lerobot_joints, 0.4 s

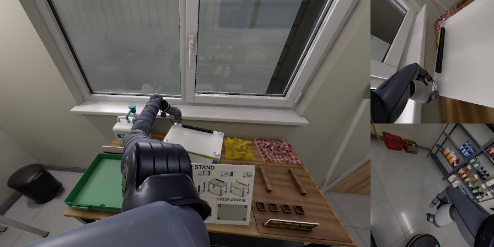R joints 88 10 -101 71 70 -110 142, 587 -105 307, 0 -1 -100, 13 -99 1, 7, tips 15 31 125, 16 62 125, 6 44 75, -9 41 66, -21 39 59. L joints -22 53 62 55 74 -73 -71, 240 792 214, 0 13 -99, -100 3 0, 8, tips 15 -30 125, 15 -62 125, 6 -43 74, -10 -40 66, -22 -39 59. Torso joints 833. Base. Head 72 39. Camera 76 82 796, 24 74 -63, 95 -31 0
{"right_j1.pos": 88.2, "right_j2.pos": 9.5, "right_j3.pos": -100.7, "right_j4.pos": 71.3, "right_j5.pos": 69.9, "right_j6.pos": -109.7, "right_j7.pos": 142.5, "right_grip.pos": 7, "right_thumb_x.pos": 15.2, "right_thumb_y.pos": 31.4, "right_thumb_z.pos": 124.5, "right_index_x.pos": 15.6, "right_index_y.pos": 62.1, "right_index_z.pos": 125.3, "right_middle_x.pos": 6.4, "right_middle_y.pos": 44.0, "right_middle_z.pos": 74.7, "right_ring_x.pos": -9.5, "right_ring_y.pos": 40.6, "right_ring_z.pos": 65.8, "right_little_x.pos": -20.9, "right_little_y.pos": 38.9, "right_little_z.pos": 59.2, "left_j1.pos": -22.0, "left_j2.pos": 53.2, "left_j3.pos": 62.2, "left_j4.pos": 55.1, "left_j5.pos": 74.3, "left_j6.pos": -73.4, "left_j7.pos": -71.2, "left_grip.pos": 8, "left_thumb_x.pos": 15.3, "left_thumb_y.pos": -30.2, "left_thumb_z.pos": 124.7, "left_index_x.pos": 15.3, "left_index_y.pos": -62.3, "left_index_z.pos": 125.4, "left_middle_x.pos": 6.1, "left_middle_y.pos": -43.3, "left_middle_z.pos": 74.0, "left_ring_x.pos": -9.6, "left_ring_y.pos": -39.9, "left_ring_z.pos": 66.2, "left_little_x.pos": -21.6, "left_little_y.pos": -39.4, "left_little_z.pos": 59.5, "t1.pos": 833.3, "forward.pos": 0.0, "left.pos": 0.0, "turn_left.pos": 0.0, "pan.pos": 72.0, "tilt.pos": 39.0}

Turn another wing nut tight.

{"right_j1.pos": 88.2, "right_j2.pos": 9.5, "right_j3.pos": -100.7, "right_j4.pos": 71.3, "right_j5.pos": 69.9, "right_j6.pos": -109.7, "right_j7.pos": 142.5, "right_grip.pos": 7, "right_thumb_x.pos": 15.4, "right_thumb_y.pos": 31.4, "right_thumb_z.pos": 124.5, "right_index_x.pos": 15.5, "right_index_y.pos": 62.0, "right_index_z.pos": 125.3, "right_middle_x.pos": 6.3, "right_middle_y.pos": 43.9, "right_middle_z.pos": 74.7, "right_ring_x.pos": -9.5, "right_ring_y.pos": 40.6, "right_ring_z.pos": 65.1, "right_little_x.pos": -20.6, "right_little_y.pos": 38.9, "right_little_z.pos": 59.3, "left_j1.pos": -20.6, "left_j2.pos": 46.5, "left_j3.pos": 65.4, "left_j4.pos": 68.1, "left_j5.pos": 58.0, "left_j6.pos": -69.3, "left_j7.pos": -43.9, "left_grip.pos": 5, "left_thumb_x.pos": 13.8, "left_thumb_y.pos": -31.6, "left_thumb_z.pos": 124.3, "left_index_x.pos": 15.4, "left_index_y.pos": -62.5, "left_index_z.pos": 124.9, "left_middle_x.pos": 6.1, "left_middle_y.pos": -43.2, "left_middle_z.pos": 74.0, "left_ring_x.pos": -9.6, "left_ring_y.pos": -39.9, "left_ring_z.pos": 66.2, "left_little_x.pos": -21.4, "left_little_y.pos": -39.3, "left_little_z.pos": 58.8, "t1.pos": 833.5, "forward.pos": -0.1, "left.pos": 0.1, "turn_left.pos": 0.0, "pan.pos": 71.9, "tilt.pos": 39.0}
